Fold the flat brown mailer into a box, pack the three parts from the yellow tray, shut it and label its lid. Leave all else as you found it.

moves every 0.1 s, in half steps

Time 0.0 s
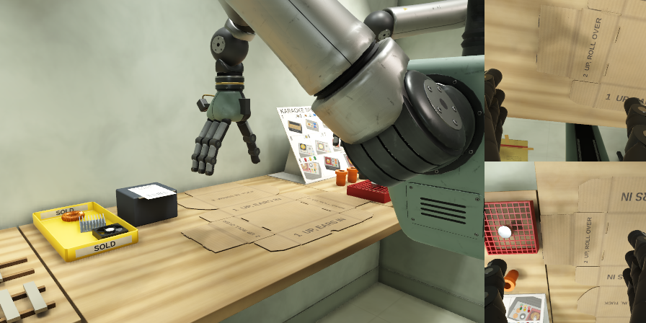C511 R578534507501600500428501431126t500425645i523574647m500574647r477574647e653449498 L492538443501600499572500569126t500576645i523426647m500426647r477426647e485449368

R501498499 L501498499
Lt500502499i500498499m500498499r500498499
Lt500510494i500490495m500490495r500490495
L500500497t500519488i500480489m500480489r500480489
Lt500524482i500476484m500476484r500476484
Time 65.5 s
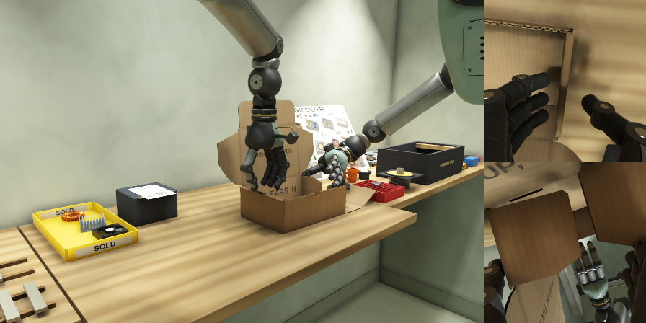C511 R548562506431529434560474425126t500425645i523573647m500573646r477573647e650487514 L510554463500600501424500435035t500527645i523475646m500474646r477475646e482452401

L478506479
L490516492
hold
hold
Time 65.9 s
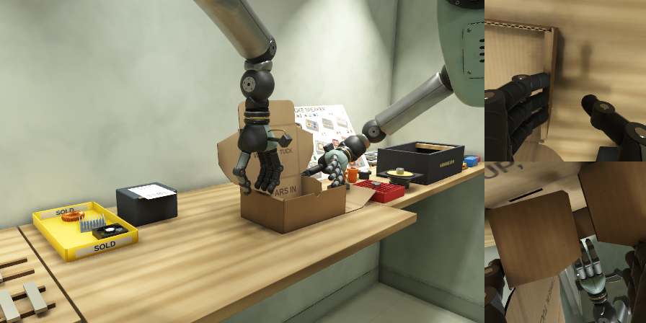C511 R547562505431529434560474425126t500425645i523573646m500573646r477573647e650487514 L507556460500600500424500435035t500527645i523475646m500474646r477475646e480452399

hold
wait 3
L500500500
hold
hold
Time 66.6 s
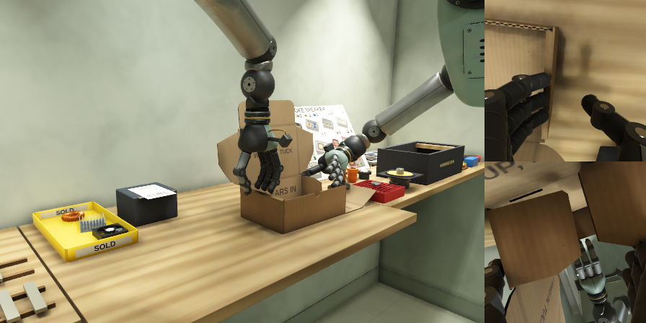C511 R548562506431529434560474425126t500425645i523573646m500573646r477573647e650487514 L507556461500600500424500435035t500527645i523475646m500474646r477475646e480452399

Ri500495503 L500510497500504500500
L502522496500506500500
L502524496
L500526494500502500500i500497501
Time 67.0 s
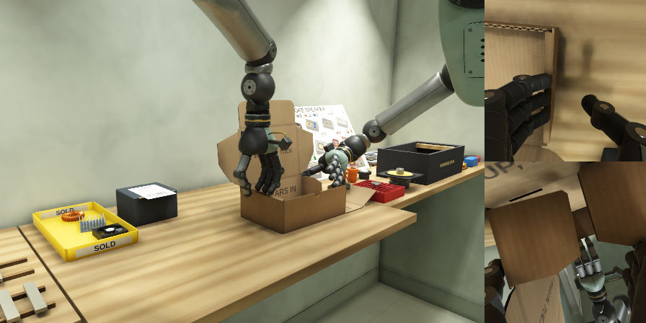C511 R548562506431529434560474425126t500425645i523574647m500573646r477573647e650487514 L508558461500600501423501437036t500527645i523477645m500474646r477477645e480453399

L498528491i500496502r500497502
Ri500494502 L495530491i500494503r500495502
L495532491i500493504r500494503
Ri500494501 Li500492505r500493504
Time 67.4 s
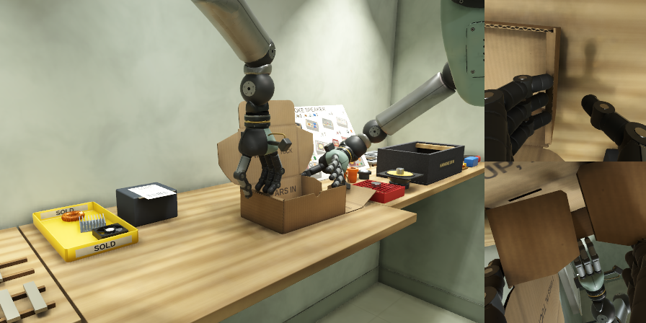C511 R548562505431529434560474425126t500425645i523572647m500573646r477573647e650487514 L508558461502600503422503437036t500527645i523479643m500474646r477478644e480454398

hold
Li500491506r500492505
Ri500496501 Li500490506r500491505
Li500489506r500490505
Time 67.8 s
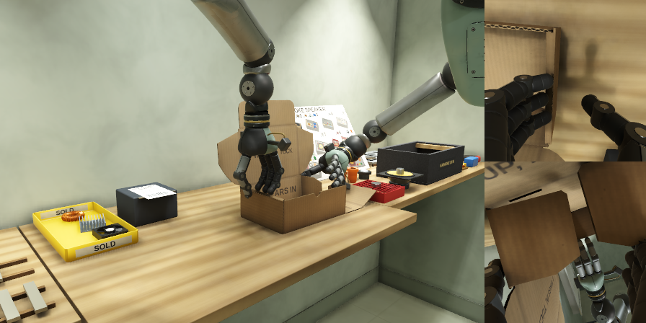C511 R548562505431529434560474425126t500425645i523572647m500573646r477573647e650487514 L508558461502600503422504437036t500527645i523478645m500474646r477478645e480454398

Rt500498500i500498502m500501500r500502500 L496534490i500488506r500489505
Rt500498499i500499501r500502499 Li500487505r500488504
Ri500499501 Li500487505r500488504
Ri500498501 L498536491i500486505r500488504
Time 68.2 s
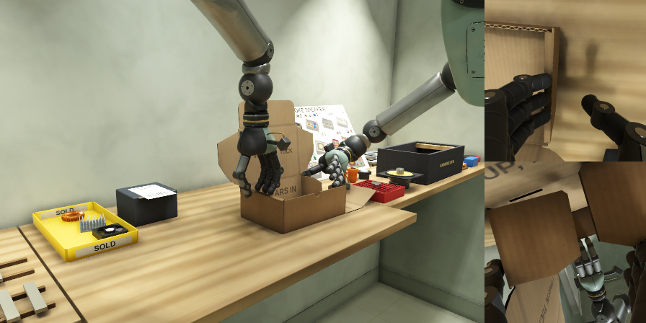C511 R548562506431529434560474425126t500424645i523574646m500575646r477574646e650487514 L507558461503600503422504437036t500527645i523477645m500474646r477477646e479454398

R502516496503502503500 L499534493i500486505r500487504
R497508500490502492500i500499501 L500518494i500485505
R494496508478502482500 L503502494i500485505r500487504
R503486521478502485500 L510492502i500486504r500488503
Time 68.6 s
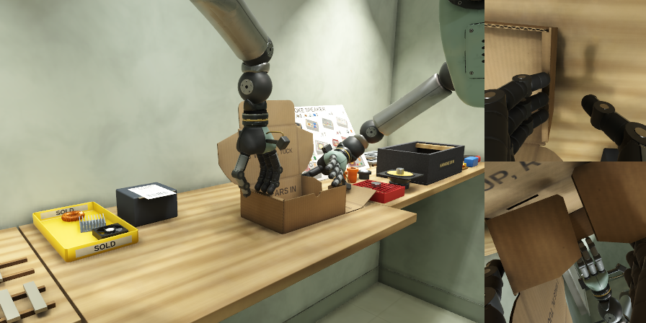C511 R547563506433529432558462428126t500424644i523573647m500575646r477575646e648488514 L507557460502600502422503437036t500527645i523473648m500474646r477472648e479453397

R520482533484502488500i500501499 L518490508
R537486537485502489500i500502499 L526506514i500494501r500499499
R538488536488500490500 L528530515i500499500r500507497
R525494521492500494500 L517560509i500508497r500509497e517536531
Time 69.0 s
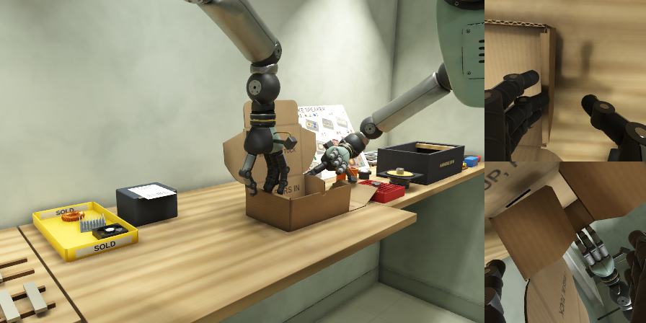C511 R554560514435526429553449432126t500424644i523574646m500575646r477575646e648487514 L512558464501600501422501437031t500527645i523463650m500479644r477467649e482454402

L503580500i500511496r500507498e512544525
L492576491m500488508e511538517
L488562487m500477516e506530513
Lm500465523e504524510
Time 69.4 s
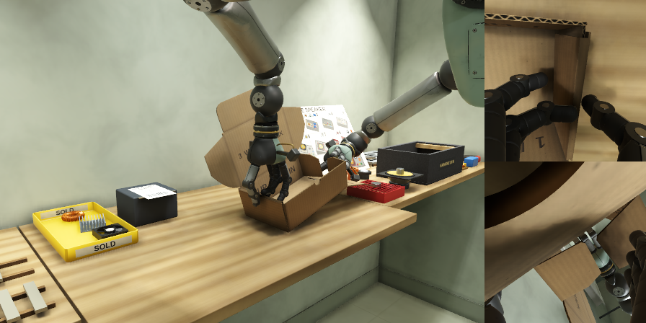C511 R555559515435526429553448433126t500424644i523575646m500575646r477575646e647487514 L512565464500600501422501437003t500527645i523473647m500506624r477474647e484458405

R499502501 Li500501500m500453526
Lm500477508
Lm500500499
R506492492 L505492493m500508497
